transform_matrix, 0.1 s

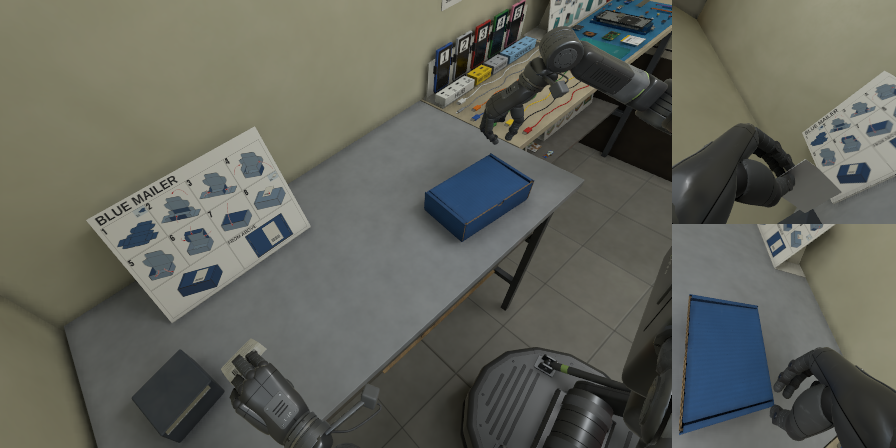R 457 -316 947, -12 -7 -99, 85 51 -14, 15, tips 15 32 124, 24 62 125, 6 62 125, -10 40 66, -21 39 60. L 544 464 976, 86 -2 -50, -50 1 -86, 0, tips 15 -42 123, 23 -53 125, 6 -53 125, -10 -42 56, -22 -42 51. Base. Camera 232 480 1575, 49 -42 -76, -77 -63 -14
right matrix: -0.517 0.848 -0.119 0.457 0.856 0.512 -0.072 -0.316 0.000 -0.139 -0.990 0.947; gripper: 0.015; thumb: 0.015 0.032 0.124; index: 0.024 0.062 0.125; middle: 0.006 0.062 0.125; ring: -0.010 0.040 0.066; little: -0.021 0.039 0.060
left matrix: -0.028 -0.503 0.864 0.544 -1.000 0.014 -0.025 0.464 0.001 -0.864 -0.503 0.976; gripper: 0.000; thumb: 0.015 -0.042 0.123; index: 0.023 -0.053 0.125; middle: 0.006 -0.053 0.125; ring: -0.010 -0.042 0.056; little: -0.022 -0.042 0.051
base: 0.000 0.000 0.000

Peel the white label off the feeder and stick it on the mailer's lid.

right matrix: -0.517 0.848 -0.119 0.458 0.856 0.512 -0.071 -0.316 0.000 -0.139 -0.990 0.947; ring: -0.010 0.040 0.067
left matrix: -0.060 -0.502 0.863 0.535 -0.998 0.029 -0.052 0.406 0.001 -0.864 -0.503 0.976; thumb: 0.016 -0.050 0.121; index: 0.023 -0.048 0.123; middle: 0.005 -0.050 0.123; little: -0.021 -0.041 0.051
